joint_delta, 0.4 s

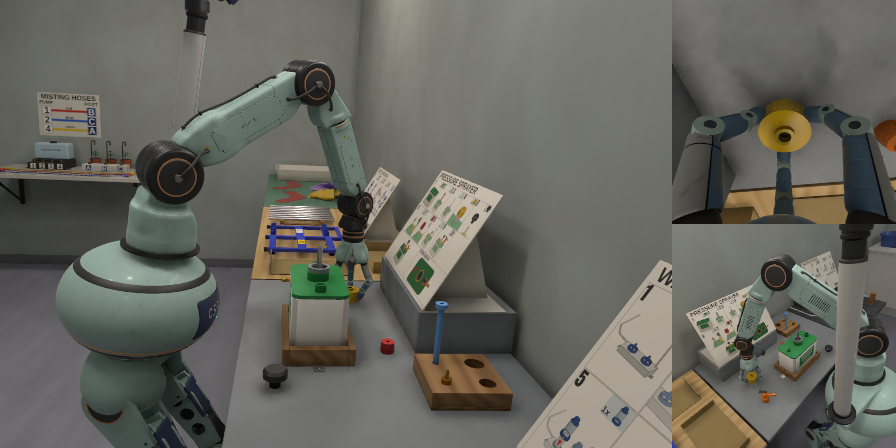R joints -35 45 105 -11 24 -106, 374 286 777, 0 0 -100, -87 50 0, 50, tips 0 -32 146, 29 17 146, -30 17 146. Torso joints 279. Base. Camera 364 -1064 1278, -3 97 -22, 100 4 5

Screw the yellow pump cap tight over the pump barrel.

R499419529518551476485t500530485i463478476m538478477
